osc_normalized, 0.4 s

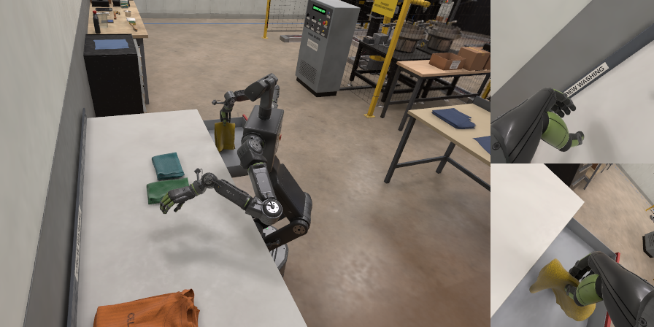R 335 -405 909, -13 21 -97, 53 -81 -25, 7, tips 15 39 123, 22 60 125, 4 61 125, -13 55 122, -27 56 109. L 324 517 961, 35 23 -91, -75 -51 -42, 43, tips 15 -18 124, 21 -76 125, 4 -76 125, -12 -76 121, -28 -79 109. Base. Camera -166 1516 2001, 14 -80 -58, -97 -22 8

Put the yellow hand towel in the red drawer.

[0.023, -0.032, -0.025, 0.024, 0.016, 0.001, 1.00, 0.000, 0.000, 0.000, 0.000, 0.000, 0.000, 0.000, 0.000, 0.000, 0.000, 0.000, 0.000, 0.000, 0.000, 0.000, 0.000, 0.000, 0.000, 0.000, 0.000, 0.000, 0.09, 0.000, 0.000, 0.000, 0.000, 0.000, 0.000, 0.000, 0.000, 0.000, 0.000, 0.000, 0.000, 0.000, 0.000, 0.000, 0.000, 0.000, 0.000]
